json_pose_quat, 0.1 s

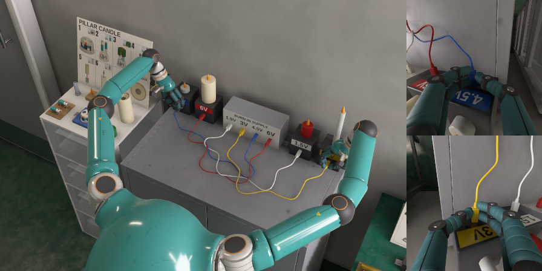R 637 -316 48, -1 38 -92, -12 92 38, 5, tips 0 -9 144, 12 12 146, -12 13 147. L 636 325 48, 1 -40 -91, 15 90 -40, 5, tips 0 10 144, 12 -13 146, -12 -12 147. Base. Camera -561 -539 1424, 59 36 -72, 50 -87 -3
{"right": {"position": [0.637, -0.316, 0.048], "rotation": [0.009, -0.060, 0.979, 0.196], "gripper": 0.005, "thumb": [0.000, -0.009, 0.144], "index": [0.012, 0.012, 0.146], "middle": [-0.012, 0.013, 0.147]}, "left": {"position": [0.636, 0.325, 0.048], "rotation": [0.022, 0.074, 0.976, -0.205], "gripper": 0.005, "thumb": [0.000, 0.010, 0.144], "index": [0.012, -0.013, 0.146], "middle": [-0.012, -0.012, 0.147]}, "base": [0.000, 0.000, 0.000]}

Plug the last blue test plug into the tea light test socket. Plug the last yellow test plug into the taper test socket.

{"right": {"rotation": [0.014, -0.058, 0.979, 0.196], "gripper": 0.000, "thumb": [0.000, 0.016, 0.128], "index": [0.012, -0.009, 0.136], "middle": [-0.012, -0.011, 0.135]}, "left": {"position": [0.637, 0.324, 0.048], "rotation": [0.027, 0.071, 0.976, -0.206], "gripper": 0.000, "thumb": [0.000, -0.017, 0.128], "index": [0.012, 0.008, 0.136], "middle": [-0.012, 0.012, 0.135]}}
